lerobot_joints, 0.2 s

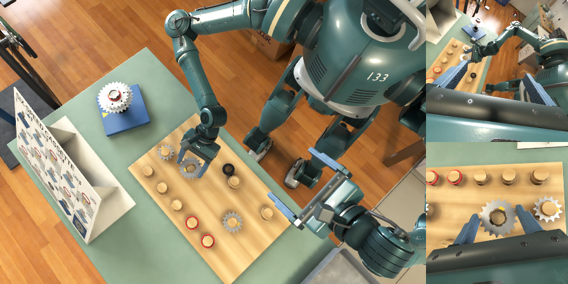R joints 49 56 -70 118 -150 69 63, 490 -220 71, 60 3 -80, 5 -100 1, 73. L joints 84 28 -45 84 -56 91 -20, 443 33 449, -26 -81 -53, -95 11 30, 110. Torso joints 427. Base. Camera 665 -16 1084, -27 -18 -95, -61 80 2
{"right_j1.pos": 48.9, "right_j2.pos": 55.5, "right_j3.pos": -70.4, "right_j4.pos": 118.4, "right_j5.pos": -149.7, "right_j6.pos": 68.5, "right_j7.pos": 63.5, "right_grip.pos": 66, "left_j1.pos": 83.8, "left_j2.pos": 27.9, "left_j3.pos": -44.9, "left_j4.pos": 83.7, "left_j5.pos": -56.2, "left_j6.pos": 90.8, "left_j7.pos": -20.0, "left_grip.pos": 100, "t1.pos": 426.8, "forward.pos": 0.0, "left.pos": 0.0, "turn_left.pos": 0.0}

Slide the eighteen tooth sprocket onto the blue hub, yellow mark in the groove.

{"right_j1.pos": 51.9, "right_j2.pos": 60.8, "right_j3.pos": -67.0, "right_j4.pos": 121.7, "right_j5.pos": -142.7, "right_j6.pos": 69.9, "right_j7.pos": 60.2, "right_grip.pos": 57, "left_j1.pos": 83.8, "left_j2.pos": 27.8, "left_j3.pos": -44.9, "left_j4.pos": 83.7, "left_j5.pos": -56.2, "left_j6.pos": 90.8, "left_j7.pos": -19.9, "left_grip.pos": 100, "t1.pos": 426.8, "forward.pos": 0.0, "left.pos": 0.0, "turn_left.pos": 0.0}
